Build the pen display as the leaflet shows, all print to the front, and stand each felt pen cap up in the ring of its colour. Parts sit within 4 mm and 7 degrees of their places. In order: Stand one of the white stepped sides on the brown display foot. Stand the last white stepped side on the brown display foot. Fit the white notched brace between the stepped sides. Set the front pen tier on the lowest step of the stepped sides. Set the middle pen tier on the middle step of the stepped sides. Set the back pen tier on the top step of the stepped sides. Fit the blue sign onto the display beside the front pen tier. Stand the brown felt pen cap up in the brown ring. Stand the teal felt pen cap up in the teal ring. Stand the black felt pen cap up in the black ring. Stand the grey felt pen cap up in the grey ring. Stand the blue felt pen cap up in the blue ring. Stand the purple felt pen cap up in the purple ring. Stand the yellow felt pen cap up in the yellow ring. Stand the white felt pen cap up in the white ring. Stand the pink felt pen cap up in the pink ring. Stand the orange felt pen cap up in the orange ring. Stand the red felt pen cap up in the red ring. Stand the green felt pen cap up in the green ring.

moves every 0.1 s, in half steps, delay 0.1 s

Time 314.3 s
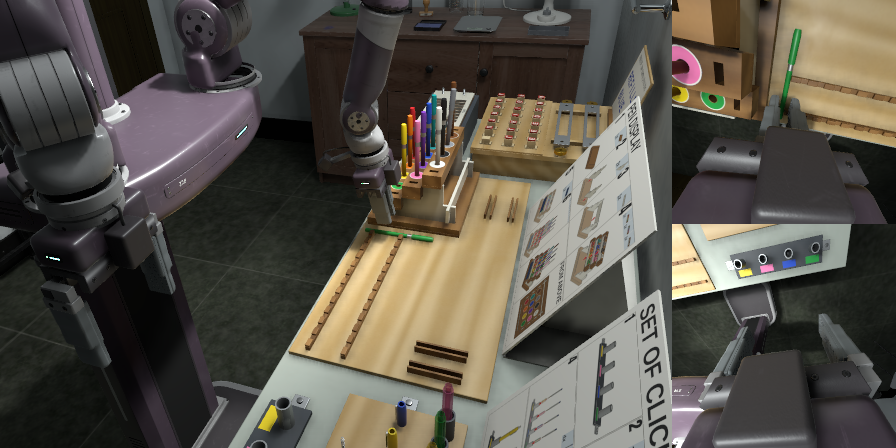C534 R442596350500600500467500406094e420482384 L511655477518598506466512407016e509528472

hold
hold
hold
hold
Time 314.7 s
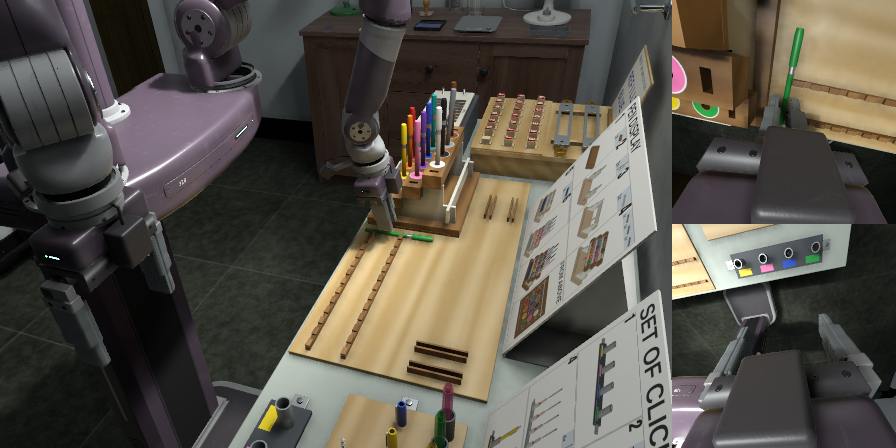C534 R442596350500600500467500406094e420482384 L512658478518598507465513407016e510532470

hold
hold
L499500502
hold
L499498502
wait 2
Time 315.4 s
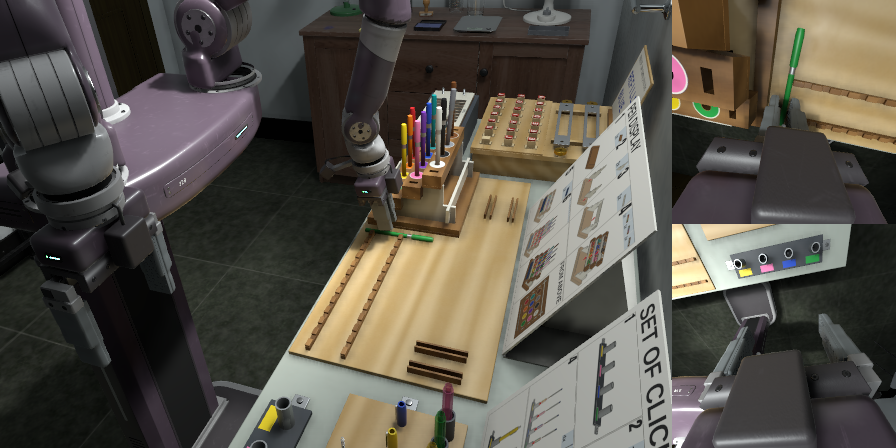C534 R442596350500600500467500406094e420482384 L512658478518598507465513407016e510532471

hold
L498504501486500504500
L498510501475502509500
L497514503481502507500
L497514503
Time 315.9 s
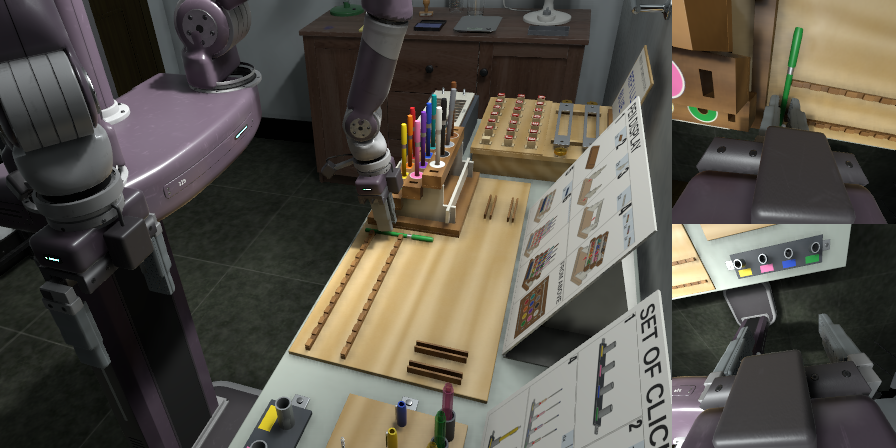C534 R442596350500600501467500406094e420482384 L512659478515599498465504407016e512533477

L498516501
L500516500
L498514501
L498508501
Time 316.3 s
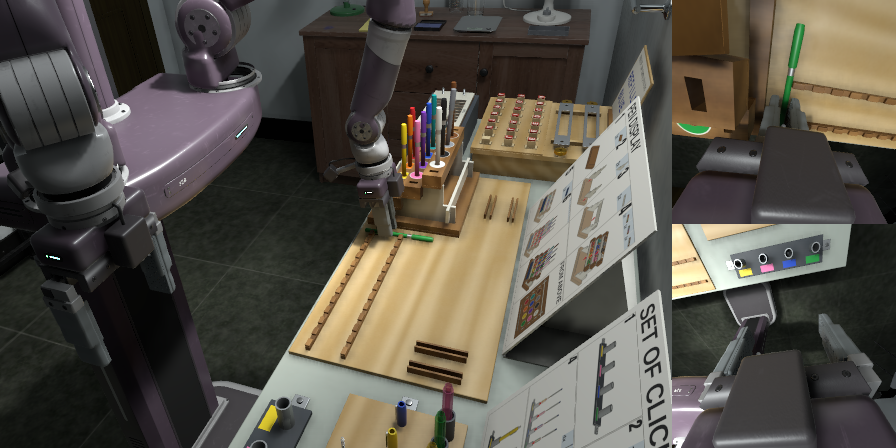C534 R442596350500600500467500406094e420482384 L512663478514599495464500407016e513537479

hold
L500502500500500500484
hold
hold
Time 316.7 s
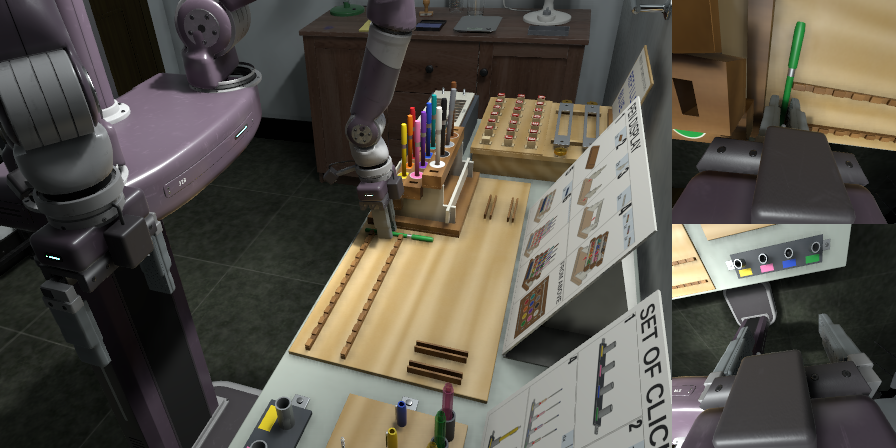C534 R442596350500600500467500406094e420482384 L512664478514599495464500407008e513538478

hold
hold
hold
hold
